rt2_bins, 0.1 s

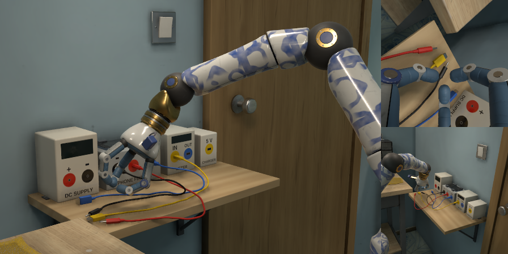R 559 307 66, 14 61 -78, 85 33 41, 19, tips 0 -18 133, 15 9 133, -15 9 133. Base. Camera -285 869 398, 72 -67 -20, -68 -73 0

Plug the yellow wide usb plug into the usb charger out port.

0 128 129 121 126 135 124 221 128 128 128 128 128 128 128 128 128 128 128 128
